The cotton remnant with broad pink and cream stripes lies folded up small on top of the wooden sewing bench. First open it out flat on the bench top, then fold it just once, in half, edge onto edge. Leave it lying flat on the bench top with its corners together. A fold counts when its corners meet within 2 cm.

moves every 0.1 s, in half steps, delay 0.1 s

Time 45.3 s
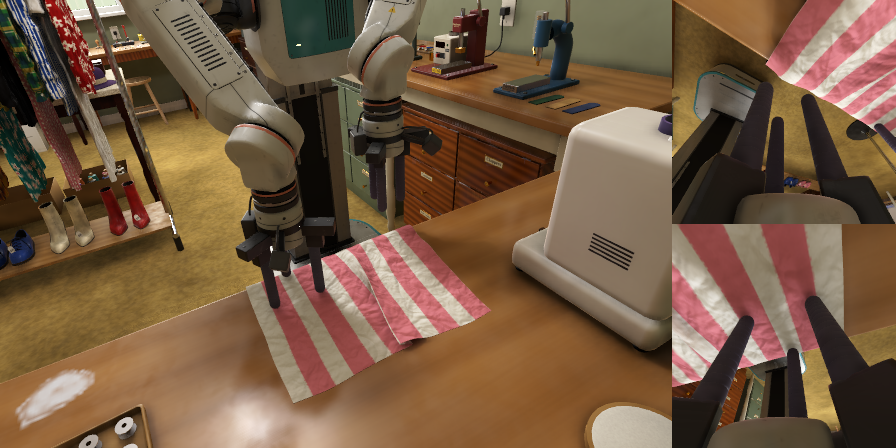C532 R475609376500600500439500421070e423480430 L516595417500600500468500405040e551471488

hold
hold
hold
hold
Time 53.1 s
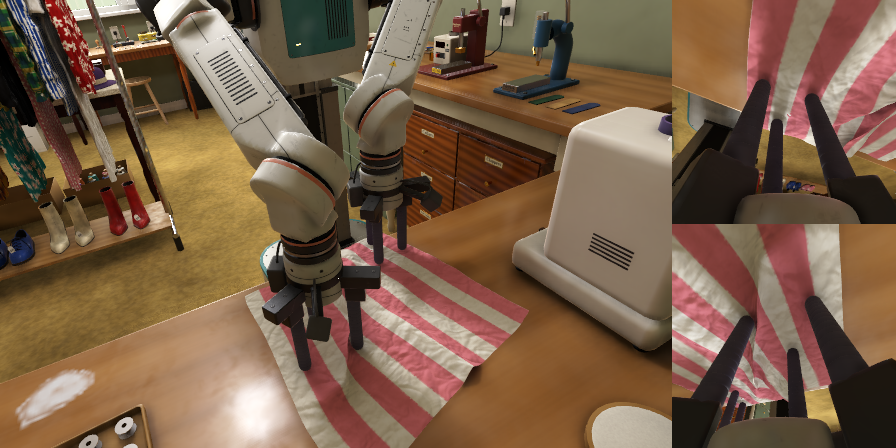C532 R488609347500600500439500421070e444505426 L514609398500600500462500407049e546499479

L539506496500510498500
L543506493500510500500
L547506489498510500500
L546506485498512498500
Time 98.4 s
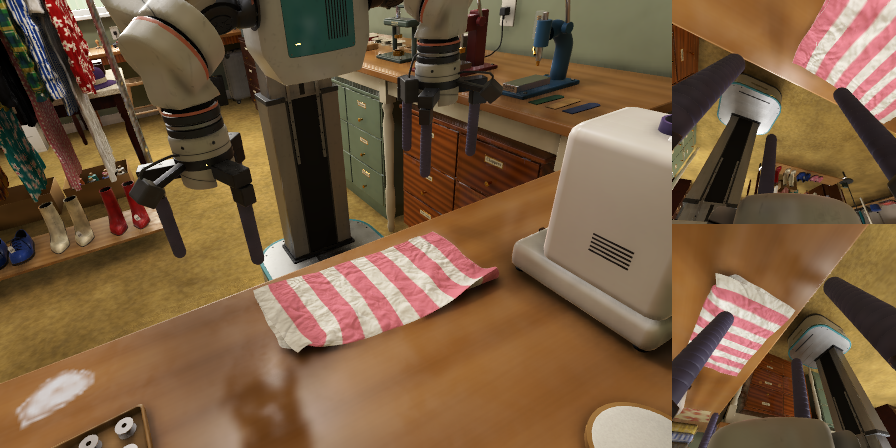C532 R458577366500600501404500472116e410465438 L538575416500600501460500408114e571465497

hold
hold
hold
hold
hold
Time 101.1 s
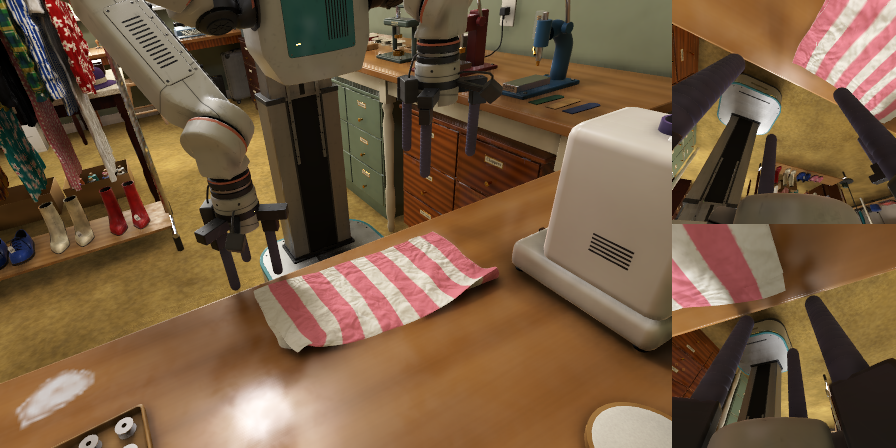C532 R456609389500600500445500417070e401477435 L538575416500600501460500408114e571465497

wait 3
R500500502
hold
R500502502
R502502500
R502502498
R503502494
R503502494
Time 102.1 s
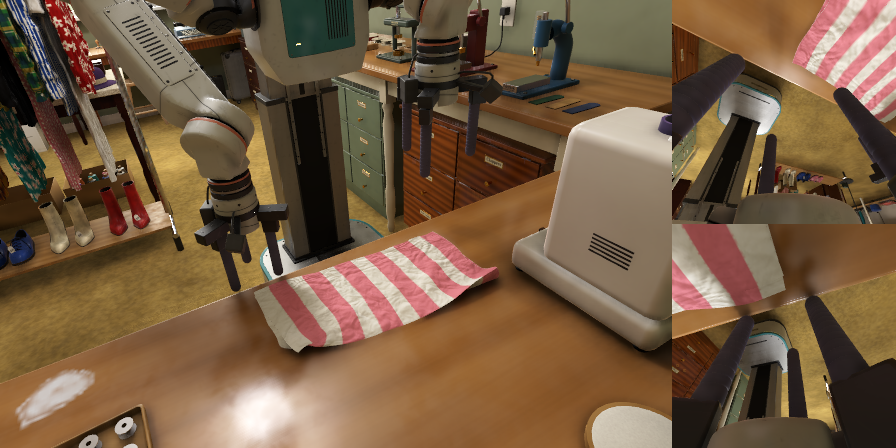C532 R456609388500600500445500417070e401477435 L538575416500600501460500408114e571465497

R505502494
R504502496
R502502496
hold
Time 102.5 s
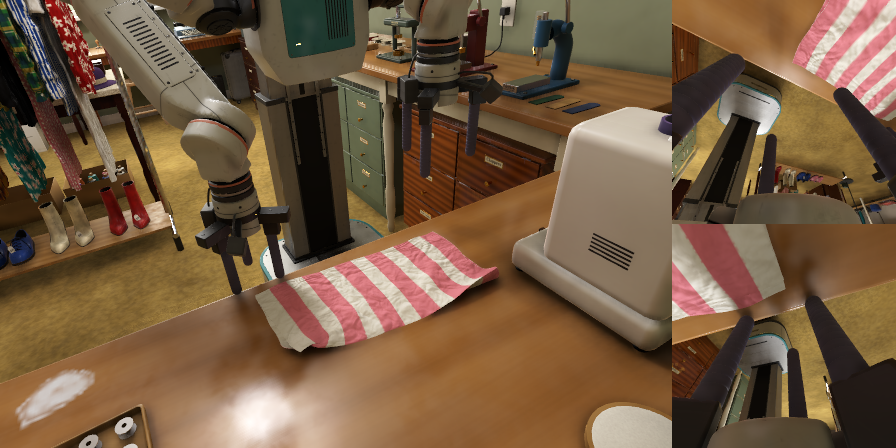C532 R457609386500600500445500417070e402478434 L538575416500600501460500408114e571465497

hold
hold
R500468502
R498438502500502500516
R492416495500504500500e480468522
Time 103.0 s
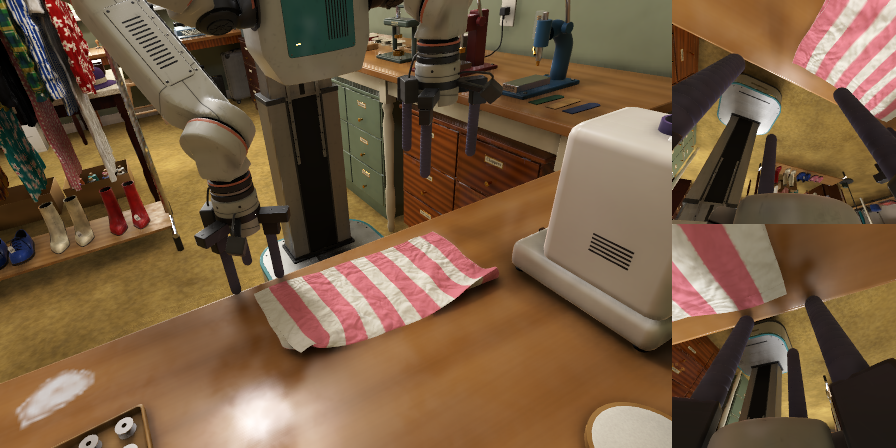C532 R457607386500600500445500417070e402477435 L538575416500600501460501408114e571465497

R487408491502506502535e477470524
R482408484502508502500e480472522
R480418480500508500524
R482434482500508500500
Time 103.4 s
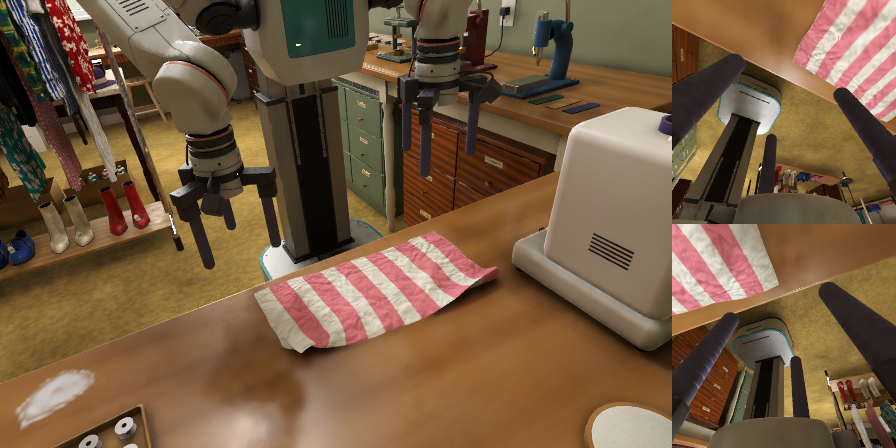C532 R454588383500600500441500419105e396469441 L538575416500600501460500408114e571465497

R485450488502506502500
R492470495
hold
R502498502
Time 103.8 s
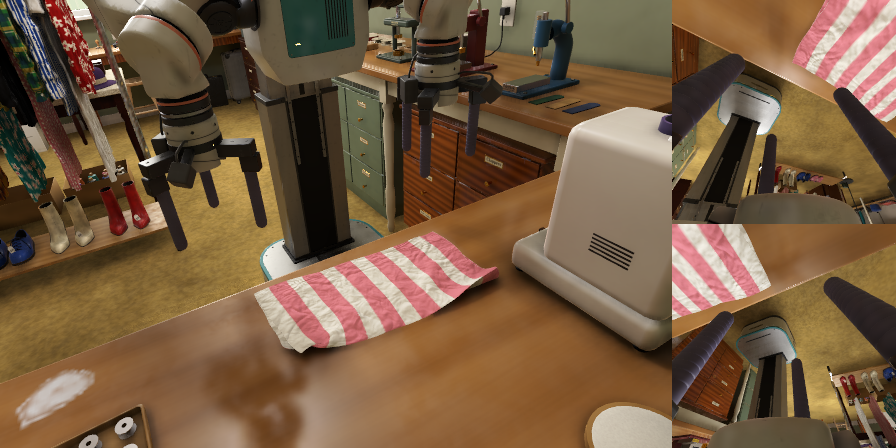C532 R451577380499600501438500422116e394465444 L538575416500600501460501408114e571465497

hold
hold
hold
hold
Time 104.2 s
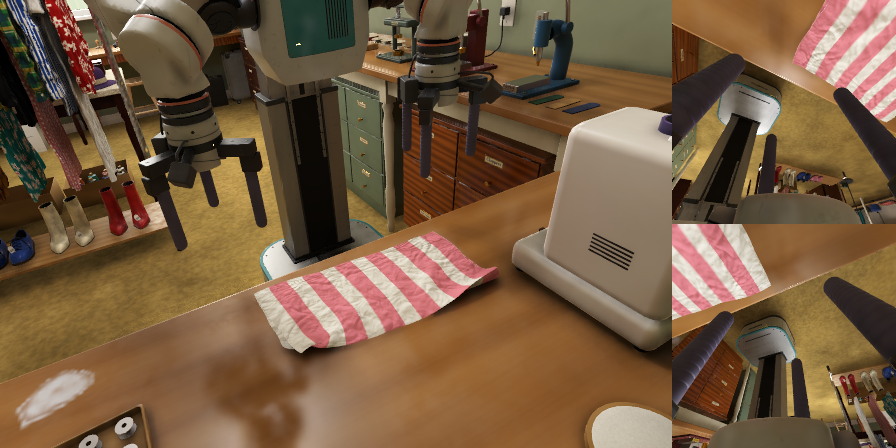C532 R451577380499600501438500422116e394465444 L538575416500600501460501408114e571465497

hold
hold
hold
hold
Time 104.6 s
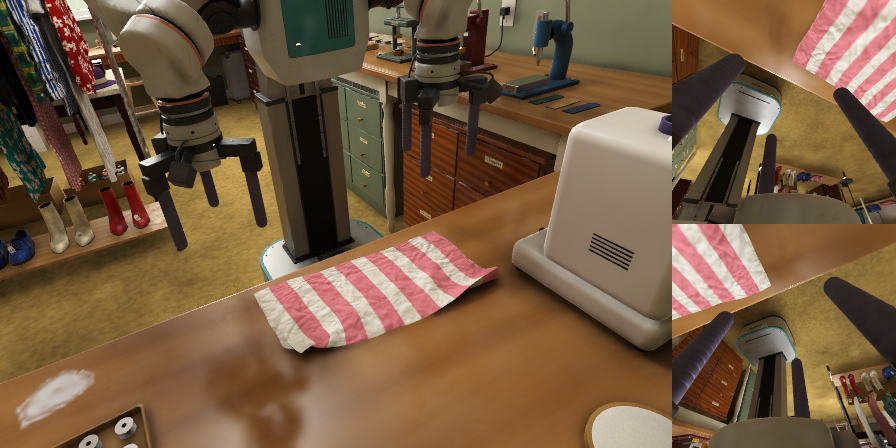C532 R451577380499600501438500422116e394465444 L538575416500600501460500408114e571465497

hold
hold
hold
hold
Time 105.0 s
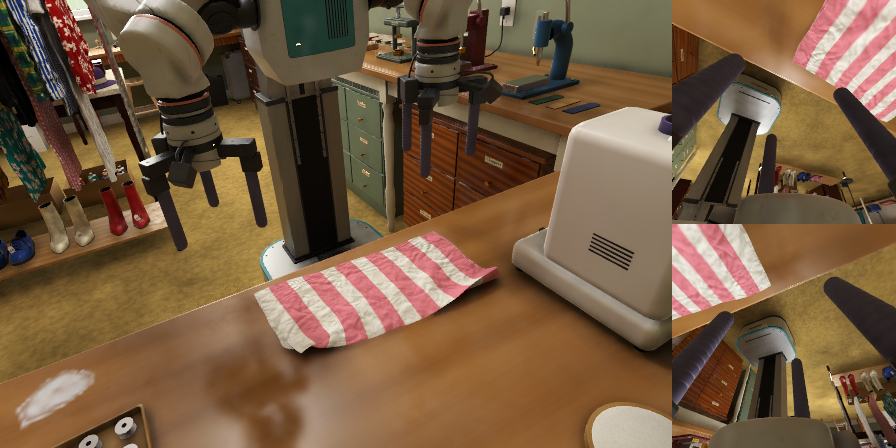C532 R451577380499600501438500422116e394465444 L538575416500600501460500408114e571465497

done
